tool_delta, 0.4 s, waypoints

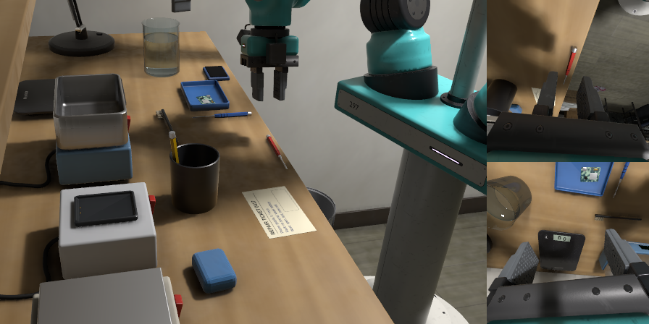R -135 295 1151, 0 100 0, 54 0 -84, 94. L 67 411 965, 4 97 -24, 97 3 26, 30. Camera 1358, 3 50 86, 100 -5 0

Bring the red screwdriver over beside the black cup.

R500500500 L509507518499492504500
